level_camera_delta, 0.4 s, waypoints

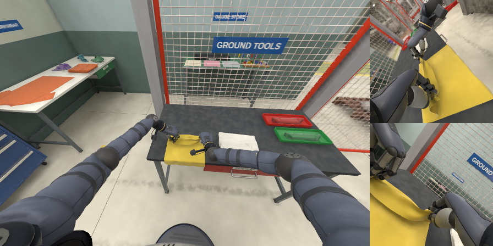R 111 675 517, -5 87 50, -10 -50 86, 0, tips 14 50 123, 23 54 127, 3 45 124, -12 47 122, -28 49 109. L -78 674 506, 2 100 7, -100 2 -5, 0, tips 12 -47 121, 22 -51 126, 3 -56 126, -13 -47 122, -28 -49 109. Base. Head 5 45. Camera 1578, 0 71 71, 100 0 0

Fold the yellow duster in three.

R500520501500500500500t506529483i496478490m502493496r500501500l500501500 L500526503493505500500t507477487i497519490m502513494r500500500l500500500 B500500500
